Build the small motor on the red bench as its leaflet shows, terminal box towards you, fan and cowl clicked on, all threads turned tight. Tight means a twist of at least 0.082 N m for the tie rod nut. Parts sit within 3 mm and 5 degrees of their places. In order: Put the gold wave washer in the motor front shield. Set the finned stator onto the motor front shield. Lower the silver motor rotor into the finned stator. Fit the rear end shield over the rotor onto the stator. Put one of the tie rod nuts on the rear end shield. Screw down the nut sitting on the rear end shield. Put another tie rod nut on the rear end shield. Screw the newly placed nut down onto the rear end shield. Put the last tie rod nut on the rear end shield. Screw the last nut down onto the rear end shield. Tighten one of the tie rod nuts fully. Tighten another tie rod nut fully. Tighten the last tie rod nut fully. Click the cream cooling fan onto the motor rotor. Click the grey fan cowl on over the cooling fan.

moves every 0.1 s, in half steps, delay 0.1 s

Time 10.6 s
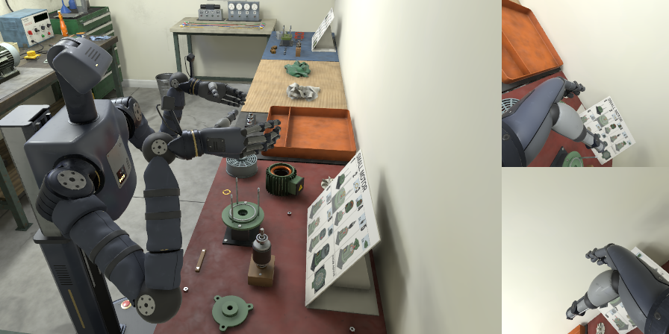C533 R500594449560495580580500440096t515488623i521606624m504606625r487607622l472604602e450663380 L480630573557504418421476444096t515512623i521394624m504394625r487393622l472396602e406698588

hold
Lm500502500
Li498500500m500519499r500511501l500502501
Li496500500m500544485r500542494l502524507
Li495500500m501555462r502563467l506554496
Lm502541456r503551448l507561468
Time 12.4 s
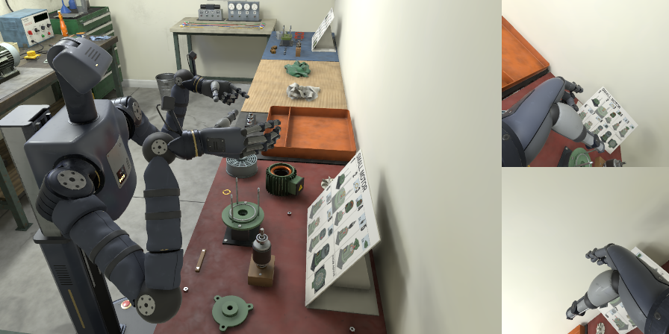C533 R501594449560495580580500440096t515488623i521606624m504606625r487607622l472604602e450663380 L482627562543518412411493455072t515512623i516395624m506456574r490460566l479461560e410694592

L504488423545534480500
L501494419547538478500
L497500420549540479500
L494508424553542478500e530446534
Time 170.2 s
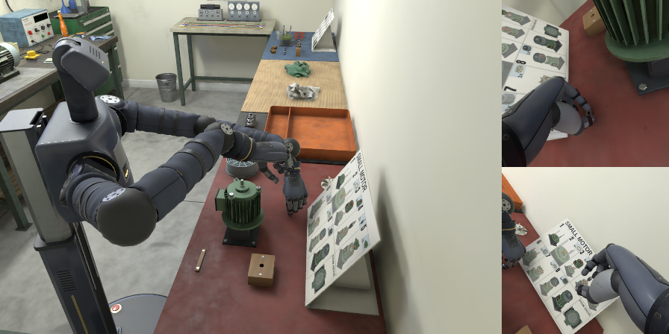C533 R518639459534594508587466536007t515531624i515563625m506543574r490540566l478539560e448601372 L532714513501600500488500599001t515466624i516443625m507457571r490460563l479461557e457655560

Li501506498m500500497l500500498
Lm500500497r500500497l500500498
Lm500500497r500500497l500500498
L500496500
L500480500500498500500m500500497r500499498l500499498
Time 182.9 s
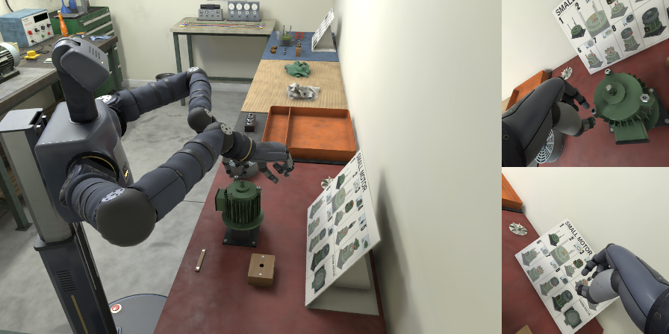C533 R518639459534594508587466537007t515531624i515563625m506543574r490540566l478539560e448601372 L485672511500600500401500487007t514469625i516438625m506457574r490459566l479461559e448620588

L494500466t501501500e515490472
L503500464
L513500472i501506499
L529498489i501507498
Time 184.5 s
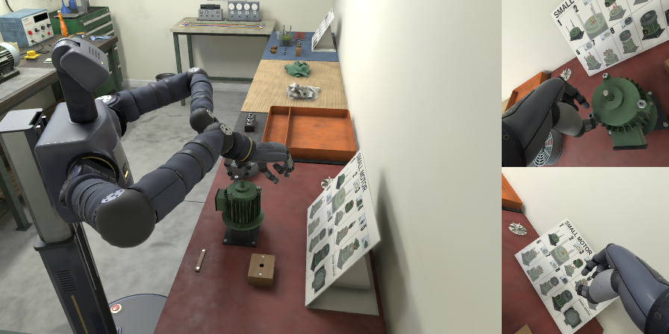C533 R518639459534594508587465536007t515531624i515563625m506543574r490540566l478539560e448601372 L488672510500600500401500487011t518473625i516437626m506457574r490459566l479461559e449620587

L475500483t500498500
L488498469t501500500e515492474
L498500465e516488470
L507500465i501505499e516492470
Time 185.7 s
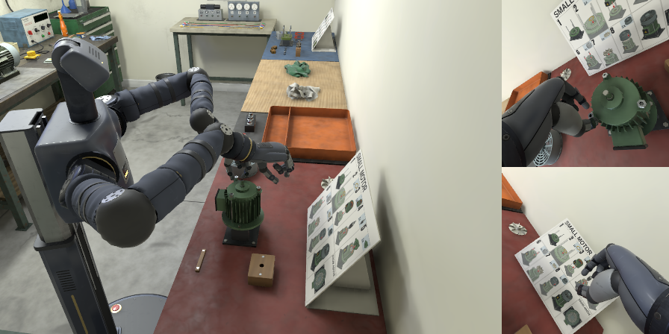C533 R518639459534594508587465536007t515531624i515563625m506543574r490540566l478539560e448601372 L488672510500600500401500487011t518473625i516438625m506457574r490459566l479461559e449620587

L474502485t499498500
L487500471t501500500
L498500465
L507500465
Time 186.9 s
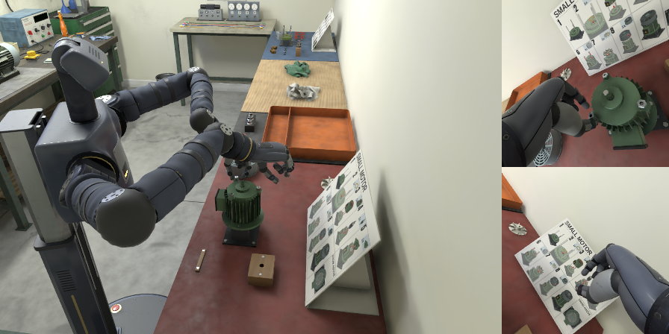C533 R518639459534594508587465536007t515531624i515563625m506543574r490540566l478539560e448601372 L488672510500600500401500487011t518473625i516438625m506457574r490459566l479461559e449620587

L474502485t499498499
L487500471t501500500
L498498465
L507500465
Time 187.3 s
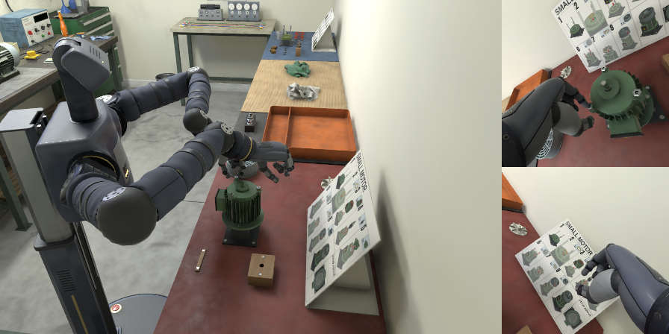C533 R518639460534594508587466537007t515531624i515563625m506543574r490540566l478539560e448601372 L483672509500600500401500487009t514468624i515433626m506457574r490459566l479461559e449620586

L520500479i501507499
L533500500
L527500519
L513500529i499500500e485494526
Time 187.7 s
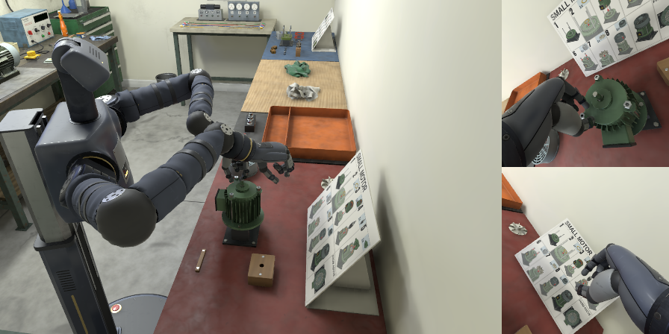C533 R518639459534594508587466536007t515531624i515563625m506543574r490540566l478539560e448601372 L487672504500600500401500487007t515469624i516438625m506457574r490459566l479461559e452620582

L500500533
L490500533i500499500
L477500522t493496499
L469500504t495494499
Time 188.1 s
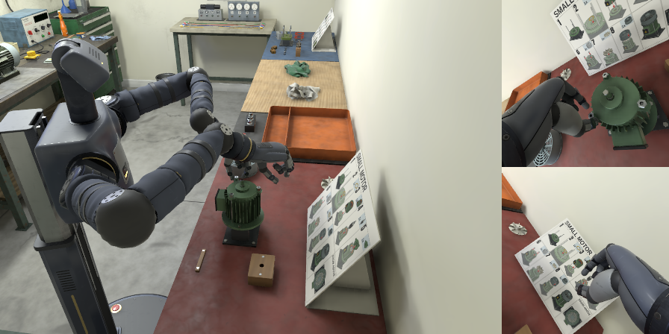C533 R518639459534594508587465536007t515531624i515563625m506543574r490540566l478539560e447601372 L488672510500600500401500487011t518473625i515438625m506457574r490459566l479461559e449620587

L474500485t499498500
L487500471t501500500
L498500465
L507500465i501505499
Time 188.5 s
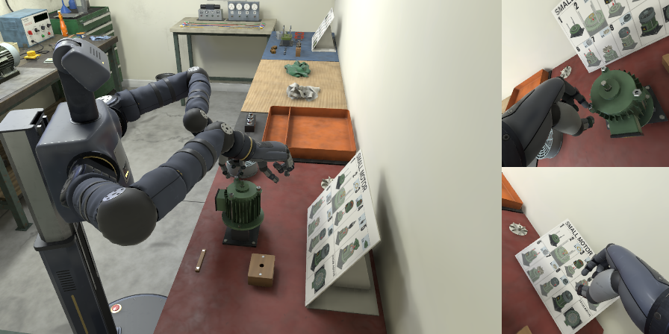C533 R518639460534594508586466537007t515531624i515563625m506543574r490540566l478539560e448601372 L483672509500600500401500487009t514468624i515433626m506457574r490459566l479461559e449619586

L520500479i501507499
L533500500
L527500519i500501500
L512500531
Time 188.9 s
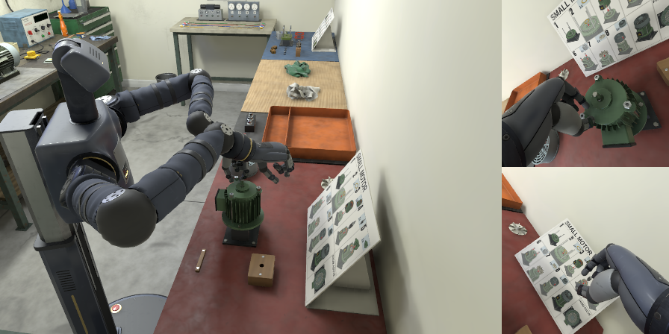C533 R518639459534594508587466536007t515531624i515563625m506543574r490540566l478539560e448601372 L487672504500600500401500487007t515469624i516438625m506457574r490459566l479461559e452620582

L498500532i500499500e482494531
L490500533
L477500522t493496499
L469500504t495495499
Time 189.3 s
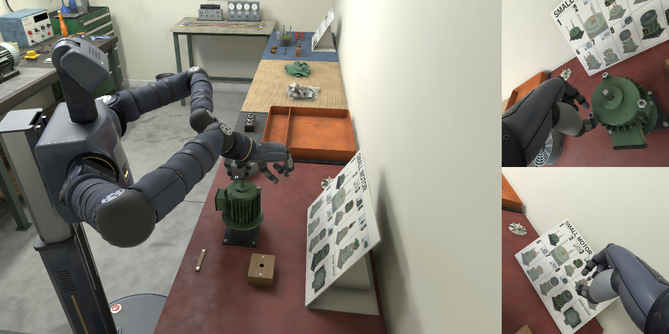C533 R518639459534594508587465536007t515531624i515563625m506543574r490540566l478539560e448601372 L488672510500600500401500487011t518473625i516437625m506457574r490459566l479461559e449620587

L474500485t499498500
L487500471t501500500
L498500465
L507500465
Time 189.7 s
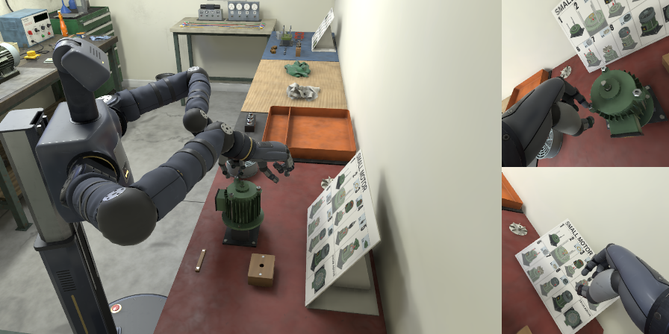C533 R518639460534594508587466537007t515531624i515563625m506543574r490540566l478539560e448601372 L483672509500600500401500487009t514469624i515433626m506457574r490459566l479461559e449619586

L522500480i501508499
L533500500
L527500519i500501500
L513500529
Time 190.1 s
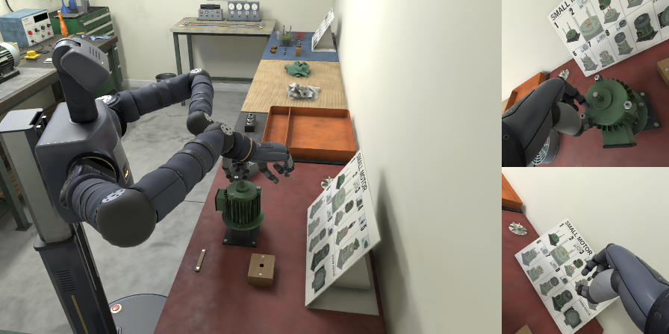C533 R518639459534594508587466536007t515531624i515563625m506543574r490540566l478539560e448601372 L487672504500600500401500487007t515469624i516438625m506457574r490459566l479461559e452620582

L498500532
L490500533
L477500522t493496499e486490522
L469500504t495495499e495488505
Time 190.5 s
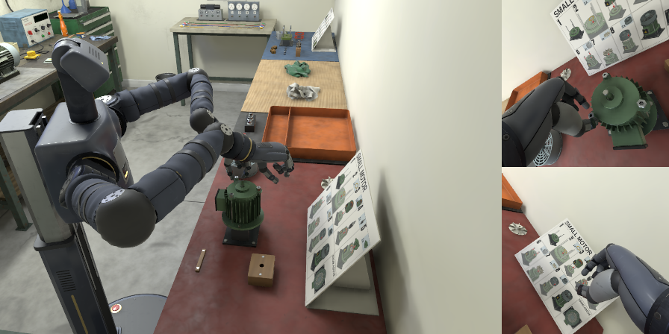C533 R518639459534594508587465536007t515531624i515563625m506543574r490540566l478539560e448601372 L488672510500600500401500487011t518473625i516438625m506457574r490459566l479461559e449621587

L472502485t499498500
L487500471t501500500
L500498465
L505500464
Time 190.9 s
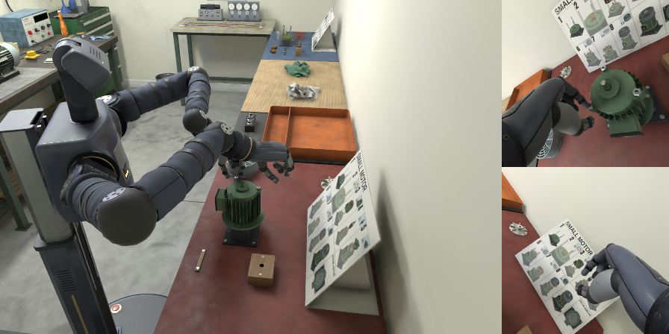C533 R518639460534594508586466537007t515531624i515563625m506543574r490540566l478539560e448601372 L483672509500600500401500487009t514469624i515433626m506457574r490459566l479461559e449619586

L503500476i501507498
Li500505499
Li500501500
L500500502i500499500
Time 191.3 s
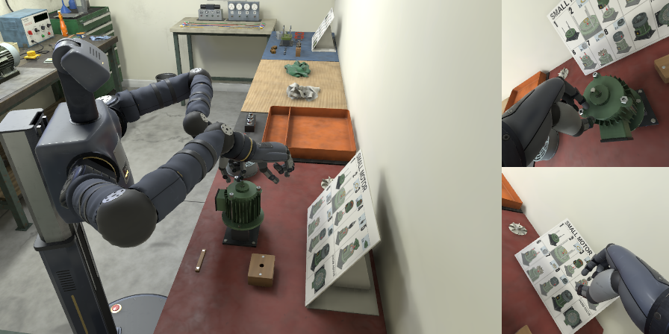C533 R518639459534594508587466536007t515531624i515563625m506543574r490540566l478539560e448601372 L484672504500600500401500487007t515469624i516438625m506457574r490459566l479461559e452619582

L504500501i500499500
L518500501
L533500506
L527500519
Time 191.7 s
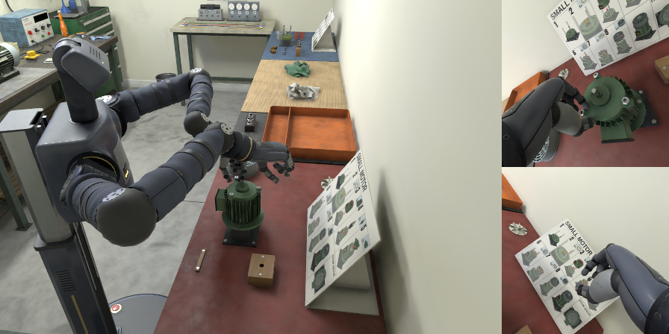C533 R518639459534594508587466536007t515531624i515563625m506543574r490540566l478539560e448601372 L485672504500600500401500487007t515469624i516438625m506457574r490459566l479461559e452619582

L511500529
L498500532
L490500533
L477502522t493496499
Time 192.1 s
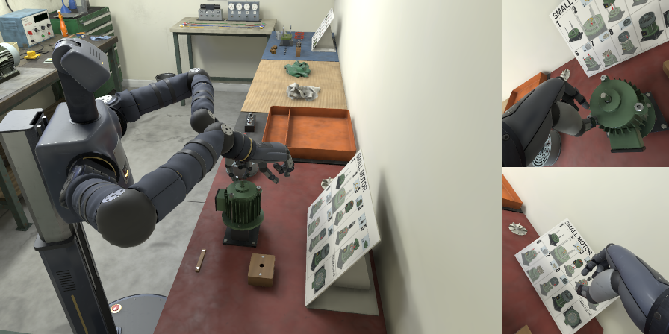C533 R518639459534594508587466536007t515531624i515563625m506543574r490540566l478539560e448601372 L489672508500600500401500488010t521472625i516438625m506457574r490459566l479461559e450620586

L468502506t495495499e495490505
L472502485t499498500e506490489
L485500471t501500500
L498498465
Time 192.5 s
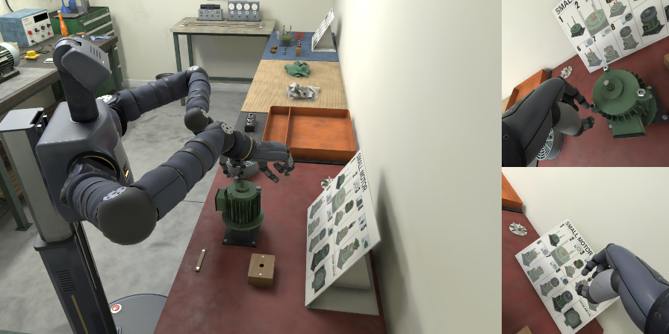C533 R518639460534594507586466537007t515531624i515563625m506543574r490540566l478539560e448601372 L483672510500600500401500487007t514469624i515437625m506457574r490459566l479461559e448619587

L509500465
L523500478i501508499
L533500498
L525500517i500501500
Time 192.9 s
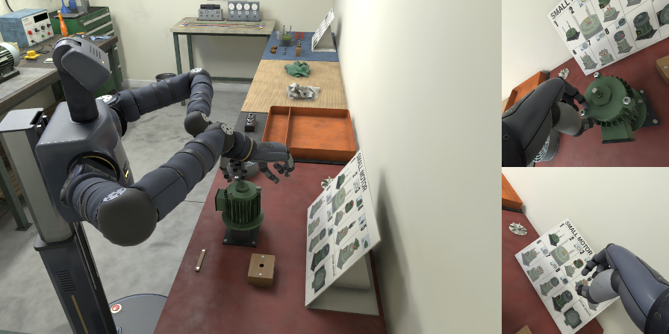C533 R518639459534594508587466536007t515531624i515563625m506543574r490540566l478539560e448601372 L486672504500600500401500487007t515469624i515437625m506457574r490459566l479461559e452619582

L510500530i500499500
L498500532
L492500533t496499500
L477500522t493496499
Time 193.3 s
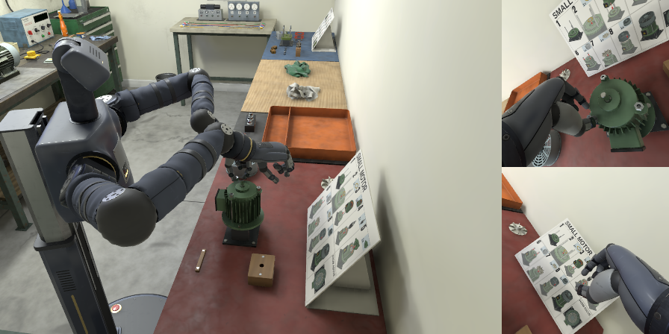C533 R518639459534594508587466536007t515531624i515563625m506543574r490540566l478539560e448601372 L488672508500600500401500488010t520472625i516438625m506457574r490459566l479461559e450620585

L468500506t495495499
L474500485t499498500e506492489
L488498469t501500500e515492476
L498500465e518496469
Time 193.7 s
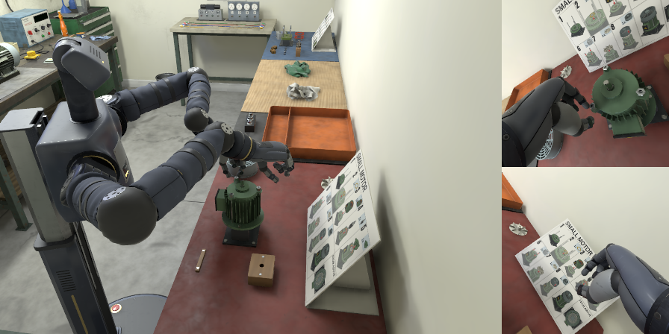C533 R518639460534594507586466537007t515531624i515563625m506543574r490540566l478539560e448601372 L483672510500600500401500487007t514469624i515437625m506457574r490459566l479461559e449620587

L507500465e516496470
L522500480i501507499
L533498500
L527500519i500501500
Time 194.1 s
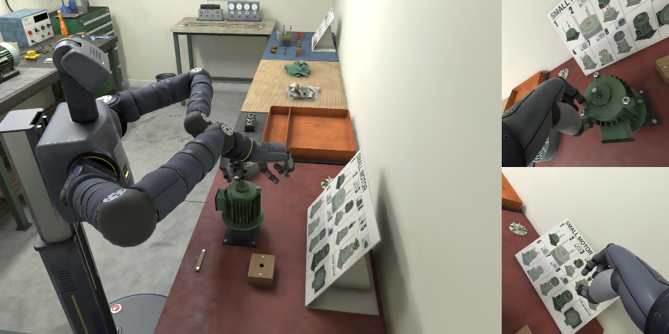C533 R518639459534594508587466536007t515531624i515563625m506543574r490540566l478539560e448601372 L485672504500600500401500487007t515469624i515437626m506457574r490459566l479461559e452619582

L513502529
L498500532
L490500533
L477502522t493496499
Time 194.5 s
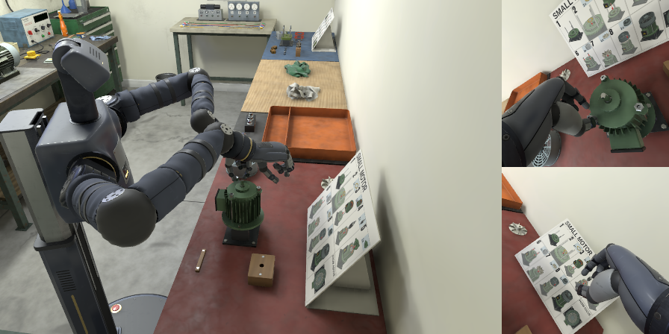C533 R518639459534594508587466536007t515531624i515563625m506543574r490540566l478539560e448601372 L488672508500600500401500488010t521472625i516438626m506457574r490459566l479461559e450620585

L468502506t495495499
L472502485t499498500
L487500471t501500500
L500500465
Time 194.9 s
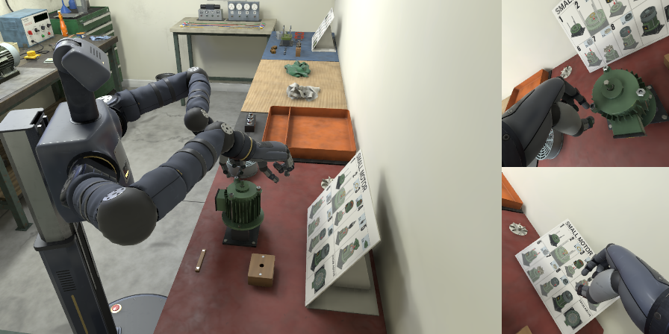C533 R518639460534594507586466537007t515531624i515563625m506543574r490540566l478539560e448601372 L483672510500600500401500487006t514468624i515437626m506457574r490459566l479461559e449620587

L507500465e516490468
L520500479i501507498
L533498500
L527500517i500501500
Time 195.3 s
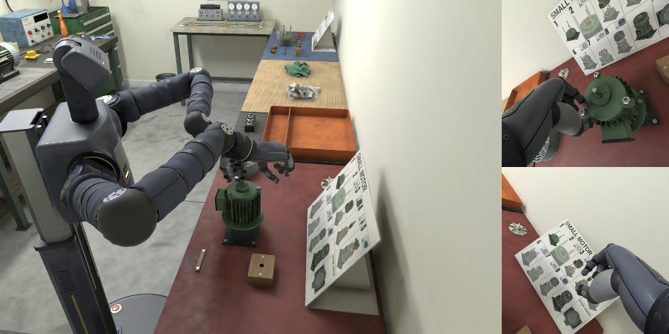C533 R518639459534594508587466536007t515531624i515563625m506543574r490540566l478539560e448601372 L485672504500600500401500487007t515469624i515437626m506457574r490459566l479461559e451619582

L513500529i500499500
L498500532
L490500533i500499500
L477502522t493497499
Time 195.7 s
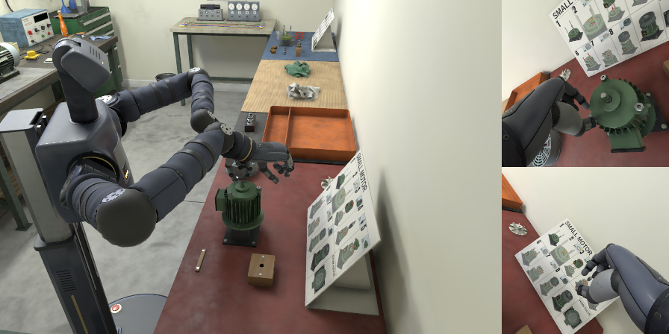C533 R518639459534594508587466536007t515531624i515563625m506543574r490540566l478539560e448601372 L488672508500600500401500488010t521472625i516438625m506457574r490459566l479461559e450620585

L468502506t494495499
L474500485t499498500
L487500471t501500500
L498500465
